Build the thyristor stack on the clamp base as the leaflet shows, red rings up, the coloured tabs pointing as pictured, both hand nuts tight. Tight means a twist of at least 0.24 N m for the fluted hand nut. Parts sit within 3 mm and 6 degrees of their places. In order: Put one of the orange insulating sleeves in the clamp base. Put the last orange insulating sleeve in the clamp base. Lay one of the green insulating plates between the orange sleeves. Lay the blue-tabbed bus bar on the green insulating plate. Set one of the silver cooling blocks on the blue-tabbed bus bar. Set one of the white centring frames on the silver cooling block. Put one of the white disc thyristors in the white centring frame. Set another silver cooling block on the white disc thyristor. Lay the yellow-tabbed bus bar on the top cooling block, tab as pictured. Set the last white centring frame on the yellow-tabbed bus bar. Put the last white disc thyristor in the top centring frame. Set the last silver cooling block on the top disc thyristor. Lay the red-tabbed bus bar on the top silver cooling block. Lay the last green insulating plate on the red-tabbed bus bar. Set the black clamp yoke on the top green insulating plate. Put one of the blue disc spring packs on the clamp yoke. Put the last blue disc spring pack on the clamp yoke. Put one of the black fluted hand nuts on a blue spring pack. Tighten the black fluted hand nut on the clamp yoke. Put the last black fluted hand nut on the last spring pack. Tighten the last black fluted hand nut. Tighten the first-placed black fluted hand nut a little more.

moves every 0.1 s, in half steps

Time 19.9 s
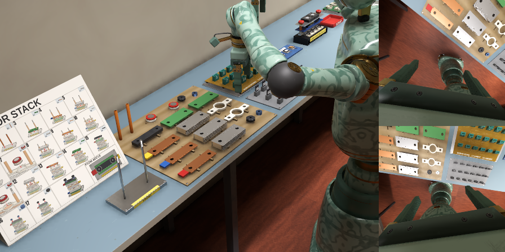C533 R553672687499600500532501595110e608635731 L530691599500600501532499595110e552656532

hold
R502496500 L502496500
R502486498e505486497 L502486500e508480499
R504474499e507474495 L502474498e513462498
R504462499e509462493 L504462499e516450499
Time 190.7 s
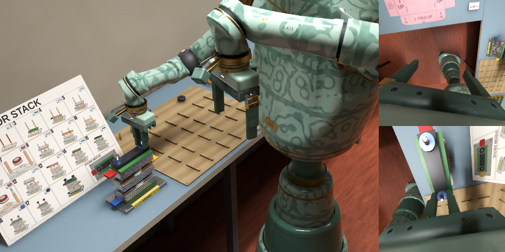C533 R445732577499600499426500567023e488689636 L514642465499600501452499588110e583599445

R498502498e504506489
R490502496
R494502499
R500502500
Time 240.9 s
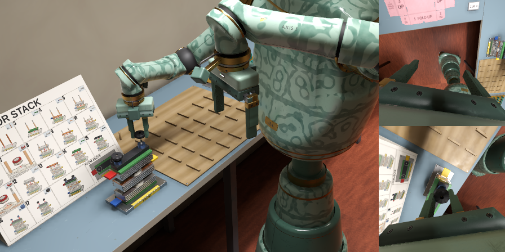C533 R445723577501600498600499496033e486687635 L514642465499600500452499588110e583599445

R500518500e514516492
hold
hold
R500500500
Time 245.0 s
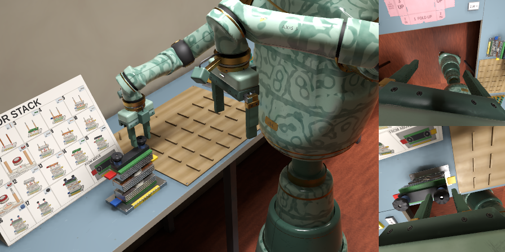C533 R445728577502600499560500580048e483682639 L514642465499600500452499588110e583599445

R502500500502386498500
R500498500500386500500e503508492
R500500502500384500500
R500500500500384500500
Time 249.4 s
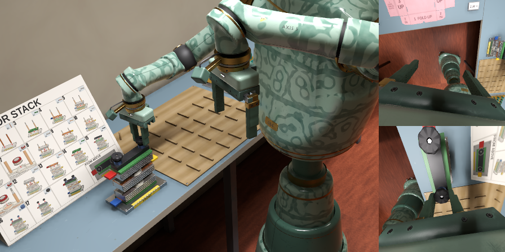C533 R445728577502600501430500571033e484685637 L514642465499600500452499588110e583599445

R500502502502618502500
R500502502502618502500e495494503
R500502502502618502500
R500502502502616500500
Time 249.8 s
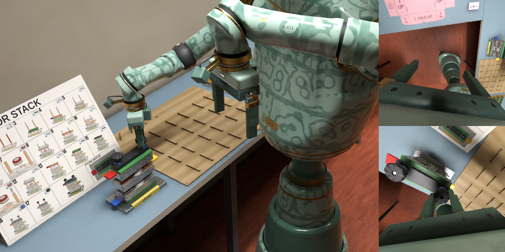C533 R445728577502600499508501600033e483683638 L514642465499600500452499588110e583599445

R500502502502618500500e497494504
R500502502502618500500
R500502502502610500500
R500502502502568500500
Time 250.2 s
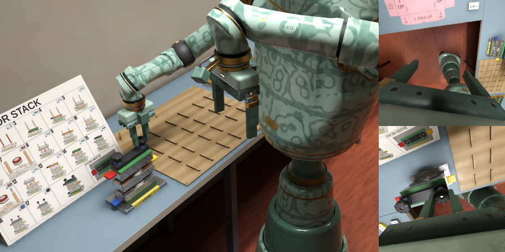C533 R445728577501600498573500568033e482682640 L514642465499600500452499588110e583599445

R500502502502528500500
hold
hold
R500502502502452500514e503508492
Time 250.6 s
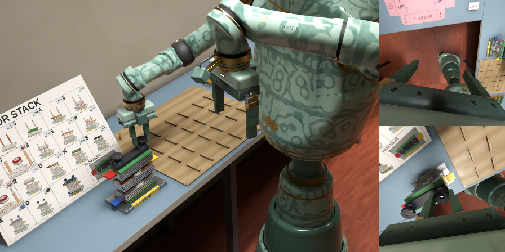C533 R445728577501600498586500551033e482681640 L514642465499600500452499588110e583599445

R502502502502404498500
R502500500502384498500
R500498502500382500500e503508492
R502498500500384500500
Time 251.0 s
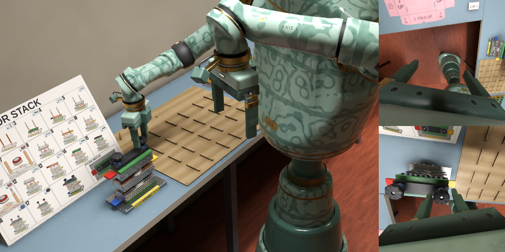C533 R445728577502600500527500596047e483683638 L514642465499600500452499588110e583599445

R502498500500384500500
R500498500500384498500e504508490
R500500500500384498500
R500500500500384500500
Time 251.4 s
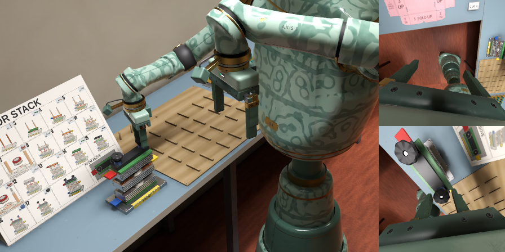C533 R445728577502600501446500584047e484685637 L514642465499600500452499588110e583599445

R500500500500384500500e507508495
R500500500500384500500
R500500500500384500500e507510495
R500498500500384500500
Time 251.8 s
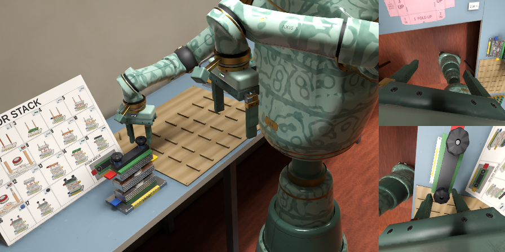C533 R445728577500600501401499514047e485686636 L514642465499600500452499588110e583599445

R500498500500384498500e507508495
R500500502500384500500
R502500500500384500500
R500498500500384500500e507508497
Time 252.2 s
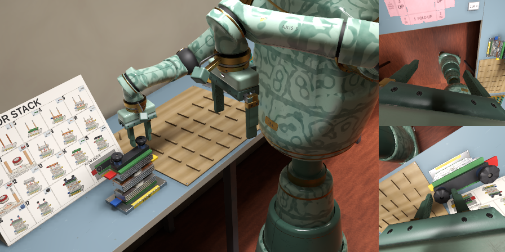C533 R445728578499600501424499435047e486688636 L514642465499600500452499588110e583599445

R500498498500384500500
R502500500500384500500
R500500500500384500500e504506499
R500500500500384500500
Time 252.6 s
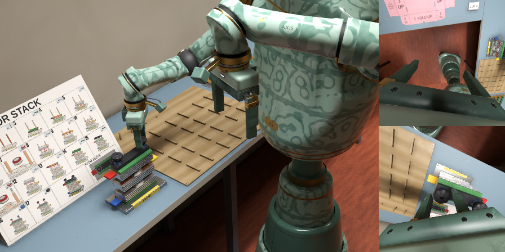C533 R445728577498600500488499401047e487689635 L514642465499600500452499588110e583599445

R502500500500384500500e505506495
R502498500500384500500
R500498500500386500500e505506495
R500500500500384500500
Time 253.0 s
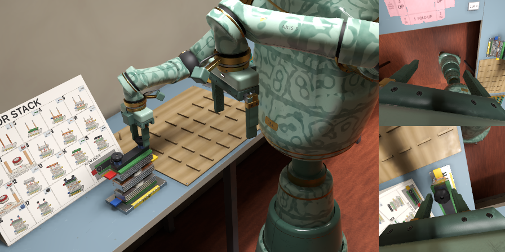C533 R445728577499600498574500432047e488690635 L514642465499600500452499588110e583599445

R502500500500390498500
R502498500500430500500
R500498500500482500460e503504496
R500500500500544500460
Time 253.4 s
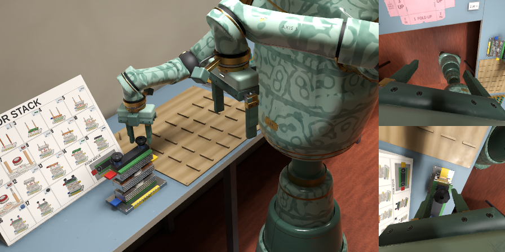C533 R445728577500600498597500477047e488690634 L514642465499600500452499588110e583599445

R500500500500590500460
R500500502500612502500e499498504
R500500502500616502500
R500500502500616500465
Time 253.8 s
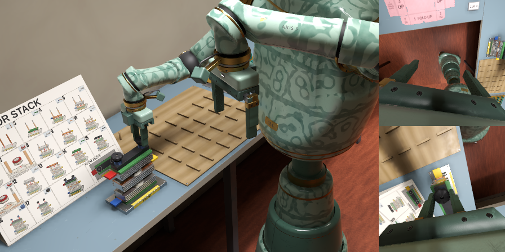C533 R445728577499600498556499417035e488690635 L514642465499600500452499588110e583599445

R500500502500616500500e498496502
R502500502502616500500
R502500500502616502500
R502500500502616502500e496496499
